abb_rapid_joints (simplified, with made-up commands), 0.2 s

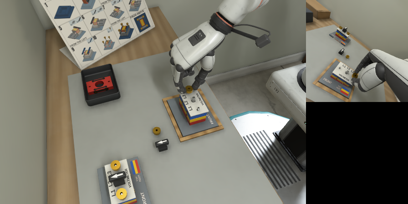R joints 23 -8 139 39 23 -68, 493 -109 913, 0 0 -100, 100 0 0, 7, tips 21 46 176, 22 86 178, 9 64 89, -14 61 80, -31 60 72. Torso joints 468. Camera 712 295 1426, -15 -59 -79, -95 30 -5
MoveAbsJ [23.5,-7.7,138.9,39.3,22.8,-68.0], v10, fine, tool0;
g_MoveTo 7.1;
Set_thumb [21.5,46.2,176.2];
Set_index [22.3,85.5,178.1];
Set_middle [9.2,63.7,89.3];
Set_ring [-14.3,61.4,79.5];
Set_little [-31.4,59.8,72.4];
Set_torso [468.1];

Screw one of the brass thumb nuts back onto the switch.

MoveAbsJ [23.5,-7.7,139.2,40.3,22.5,-68.9], v20, fine, tool0;
g_MoveTo 0.0;
Set_thumb [23.3,59.3,173.3];
Set_index [24.0,73.7,174.8];
Set_middle [9.1,63.2,89.8];
Set_ring [-14.6,61.0,79.5];
Set_little [-30.8,59.8,72.6];
